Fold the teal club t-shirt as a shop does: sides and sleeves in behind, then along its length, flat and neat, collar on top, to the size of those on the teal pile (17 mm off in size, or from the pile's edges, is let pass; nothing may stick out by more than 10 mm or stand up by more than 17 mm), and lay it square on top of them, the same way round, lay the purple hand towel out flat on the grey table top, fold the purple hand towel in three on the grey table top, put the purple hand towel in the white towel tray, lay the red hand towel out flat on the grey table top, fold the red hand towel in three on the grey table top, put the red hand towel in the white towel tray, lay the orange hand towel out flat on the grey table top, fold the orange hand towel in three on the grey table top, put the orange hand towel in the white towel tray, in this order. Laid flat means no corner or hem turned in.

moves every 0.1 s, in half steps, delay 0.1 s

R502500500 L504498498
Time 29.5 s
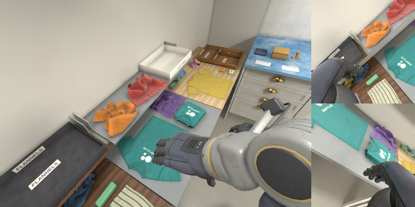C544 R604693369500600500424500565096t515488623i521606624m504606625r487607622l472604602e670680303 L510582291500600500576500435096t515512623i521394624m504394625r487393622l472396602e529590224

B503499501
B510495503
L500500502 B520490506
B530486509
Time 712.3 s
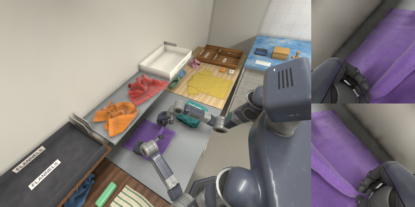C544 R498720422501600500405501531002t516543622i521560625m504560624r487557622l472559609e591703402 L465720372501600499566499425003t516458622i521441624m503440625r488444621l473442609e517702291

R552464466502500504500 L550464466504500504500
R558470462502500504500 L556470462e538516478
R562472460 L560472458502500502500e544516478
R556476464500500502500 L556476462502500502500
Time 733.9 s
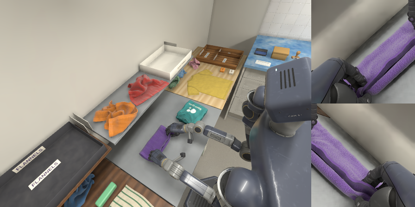C544 R507734409462592513413460529007t517539622i521561625m504561624r487558622l473560609e616708358 L482734369473592530561540431007t517461623i521440625m504438625r487442622l472441609e570707287

Rm500497500 Lt500488496
Rr500498500 Li499508497m500505498
Rt500511496m500496499 Li499509497
Ri499491498l500499500
R500496500 L500496500r500502500
R498490502t500512496r500498500 L498490500502500500500
R498486502500500502500i500491497m500496499l500499500 L496488500502500502500
R498484502 L496484502502500502500l501501500
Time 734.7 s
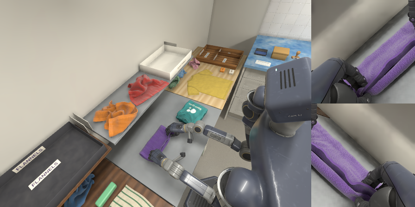C544 R507733409462592513413460529006t516539622i520560625m504560624r487557622l473559609e616708359 L481733369473591531561541432006t517460623i521440625m504439625r487444622l472441609e569707287

R498482502502500504500r500499500 L496482502502500502500
R496480504t501513495i500491497m500496499 L496480502502500502500
R494478504r500499500l500499500 L496478504502500502500t500488495
R494476506500500504500 L494476504502500502500
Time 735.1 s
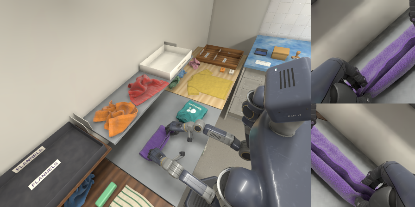C544 R506729410460591513414458528005t517539623i521560625m504560625r487556622l473558609e616708361 L480729370472591532560542432006t517460622i521440625m504439625r487444622l473442609e567708286

R492476504500500504500i499490497 L492476504502500502500
R492472506502500504500 L490474506502500502500
R490470506 L490470506504500502500
R490472506500500502500r500499500 L490470506
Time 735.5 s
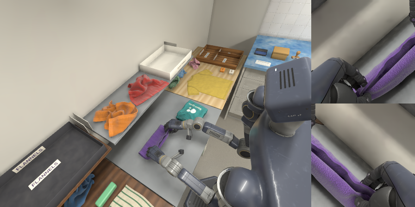C544 R504723411458590514415455528005t517539623i521560625m504559625r487556622l472557609e614709365 L478724372471590533560544433005t517460622i521440625m504439625r487444622l473442609e562709285

R494482504 L494482504502500502500
hold
hold
hold
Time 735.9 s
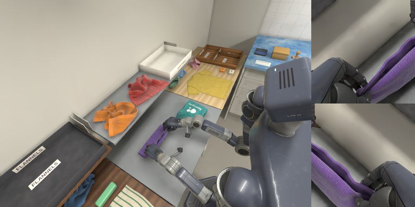C544 R502721412457589514415455528005t517539623i521560625m504559625r487555622l473557609e614709368 L476720372470589534559545433005t517460622i521440625m504439625r487444622l473442609e559709285

hold
R502496500502500502500 L502496500
R498480502502500504500 L498480502502500502500
R496460506502500508500 L494460502506500506500
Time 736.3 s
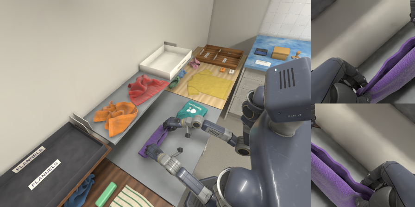C544 R502719412456589515416454528005t517539623i521560625m504559625r487555622l473557609e614709368 L476719373469589535559546434005t517460622i521440625m504439625r487444622l473442609e558709284

R496452504502500508500 L494452502508500506500
R498452504504500508500 L496450500506500506500
R500448502504500510500m500496498 L498448498506500506500
R504448500504500510500 L502448498508500506500t500489496m501505498
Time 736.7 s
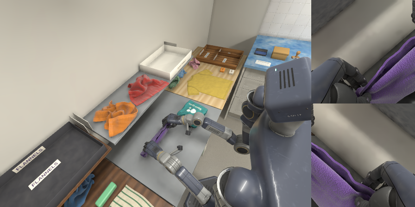C544 R501710413451586516419448527005t517539623i521560626m504559625r487555622l473557609e613710371 L475709373466586538557551436005t517460622i521440625m504439625r487444622l473442609e554710283

R508448496504500510500 L506448494508500508500
R512446494504500512500 L510446492510500510500
R516444490504500514500 L516446488510500510500
R520444488504500514500 L520444486510500510500t500489496
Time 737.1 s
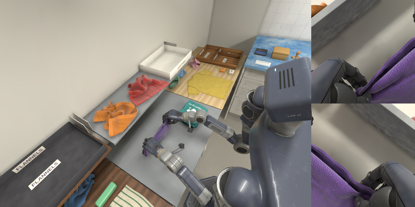C544 R502698413444581519423441525005t517540622i521560626m504559625r487555622l473557609e613710370 L476698372461581544554559440005t517459622i521439625m504439625r487444622l473442609e556710284

R524444486504500514500 L522444484510500508500
R522442486504500512500 L522442484510500508500
R520442488504500510500 L518442486510500508500i500510497
R518440490504500510500 L516442488508500508500
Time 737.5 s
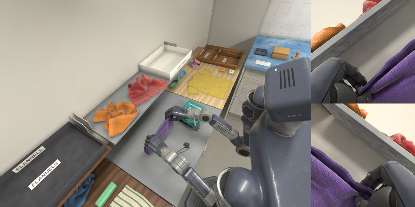C544 R507683410436574521430432523005t517540622i521560626m504559625r487555622l473557609e614709367 L481683369455574551549568445005t517459622i521439625m504439625r487444622l473442609e560709284

R516440490504500510500 L516440490508500506500
R516440488502500510500 L516438488508500506500
R516438488502500508500 L516438488506500506500t500489496
R516436490504500508500 L516438488506500506500e438502488
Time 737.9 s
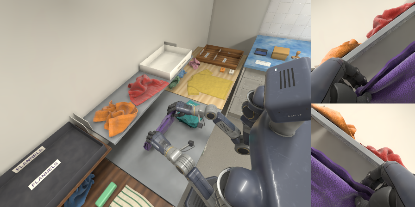C544 R510670407431569523435427521005t517540622i521560626m504559625r487555622l473557609e613710372 L484670367452569554546573449005t517459622i521439625m504439625r487444622l473442609e553710283

R516438490502500508500 L516436490508500506500l500501500e426498486
R516442490502500508500e484498558 L514442490508500506500r500501499e424494488
R510462492502500506500e492498542 L510462494e450494494
hold
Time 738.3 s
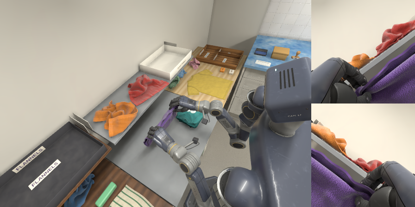C544 R512659406428565524439424520005t517540622i521560626m504560625r487555622l473557609e609709383 L486659366449564557543576452005t517458622i522439626m504439625r487445622l473443609e538709281

hold
Lm500506498
hold
hold
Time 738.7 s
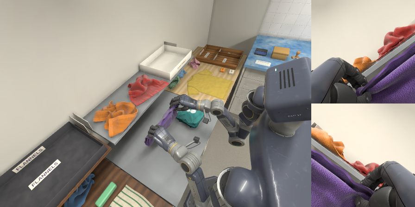C544 R512658406427564524439423520005t517540622i521560626m504560625r487555622l473557609e609709383 L486658366449564557543577452005t517459622i522439626m504439625r487445621l473443609e538709281

hold
hold
hold
Lt500489496
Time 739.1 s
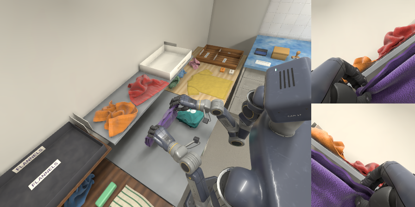C544 R512658406427564524439423520005t517540622i521560626m504560625r487555622l473557609e609709383 L486658366449564557543576452005t517459622i521439626m504440625r487445621l473443609e538709281

hold
Li499511497
R502496500 L502496498
R502490500e500492500 L502490498r500501500e500492500
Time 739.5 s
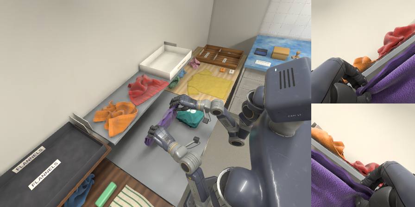C544 R512658406427564524439423520005t517540622i521560626m504560625r487555622l473557609e609709383 L486658366449564557543576452005t517459622i521439626m504440625r487445621l473443609e538709281

R502482498e500482496 L502480498t500488495i499511496m500506498l500501500e504482500
R504472498e502472496 L502470498e504472500
R504462498e500464502 L502462498e498464500
R502452500e494458514 L502454498e484458498
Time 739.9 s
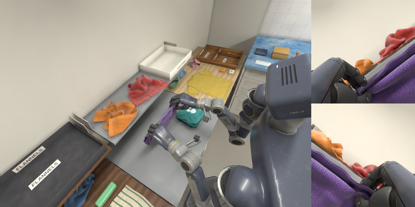C544 R512653406427564524439424520005t517540622i521560626m504560625r487555622l473557609e609704384 L486653365449564557543576452004t517459622i521439626m504440626r487446621l473444609e538703281

R502448500e490456522 L502448500i500511496e472454498
R502450498e494456516 L502450500e480456500
R502456498e498458504 L502456498e498458500
R502458498e500460498 L502458498e502460500
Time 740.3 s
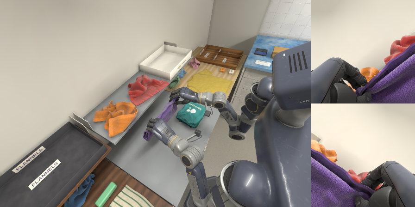C544 R512643406427564524439424520005t517540622i521560626m504560625r487555622l473557609e608694387 L486642366449564557543576452004t517459622i522440626m504440626r487446621l473444609e534693281

R502458498e500460500 L502458498i499511496e500460500
R502460498e502460496 L502460498e504460498
R502460500e502460496 L502460498e504460498
R502458500e500458502 L502458498e500458500
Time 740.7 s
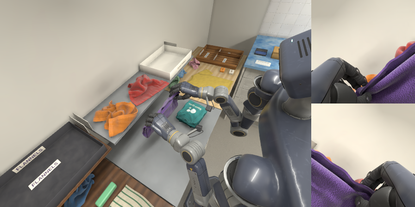C544 R512634406427564524439424520005t517540622i521560626m504560625r487555622l473557609e608685386 L486634366449564557543576452004t517459622i521440626m504440626r487446621l473444609e534684281

R502458498e502460498 L502458498e504460500
R502458498e502460496 L502458498e504460500
R504458498e500460498 L502458498e502460500
R504458498e500460500 L502458498e498460500
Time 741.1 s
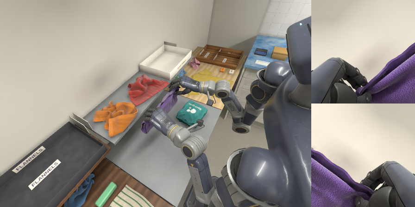C544 R512624406427564524439423520005t517540622i521560626m504560625r487555622l473557609e608676386 L486624365449564557543576452004t517459622i521440626m504440626r487446621l473444609e534675281

R502460500e500460500 L502460500e500460500
R502458500e500460502 L502458500e498460500
R502458498e500460502 L502458498e498460500
R502460498e500460498 L502460498e502460500
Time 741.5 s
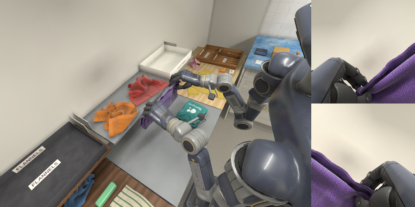C544 R512615406427564524439423520005t517540622i521560626m504560625r487555622l473557609e608667387 L486615366449564557543576452004t517459622i521440626m504440626r487446621l473444609e534666281

R502460498e500460498 L502460498e502460500
R502460498e502460498 L502460498e504460500
R502464498e506462486 L502464498e518462500
R504474500e510466472 L502474498e534470500
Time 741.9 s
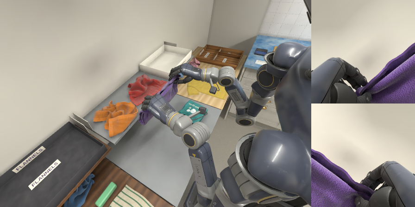C544 R512607406427564524439423520005t517540622i521560626m504560625r487555622l473557609e608658385 L486607366449564557543576452004t517459622i521440626m504440626r487446621l473444609e536657281

R504486500e506482480 L502486498e522482500
Re502496496
hold
hold
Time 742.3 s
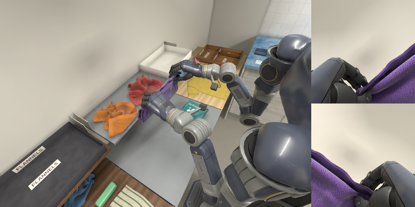C544 R513605406427564524439423520005t517540622i521560626m504560625r487555622l473557609e609656382 L486604365449564557543577452004t517459622i521440626m504440626r487446621l473444609e539655281

hold
hold
hold
B500499500
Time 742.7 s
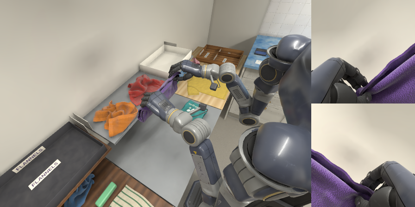C544 R512605406427564524439423520005t517540622i521560626m504560625r487555622l473557609e609656383 L486604366449564557543576452004t517459622i521440626m504440626r487446621l473444609e538655281

B499494500
B499486500
B498478500
B497470500
